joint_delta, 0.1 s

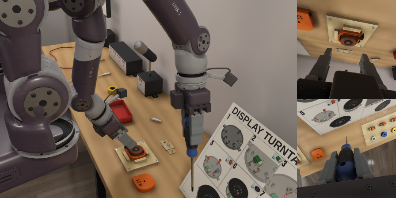R joints 10 -4 53 95 -18 39 -156, 365 -292 1120, -5 -19 -98, -33 -92 20, 33. L joints -51 49 27 118 -148 47 11, 348 -30 953, 58 -10 -81, 18 98 1, 62. Torso joints 873. Base. Camera -80 -723 1589, 51 69 -52, 81 -58 1

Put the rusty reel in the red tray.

R499501499499500501500468 L503500501500497501499500 B500500500
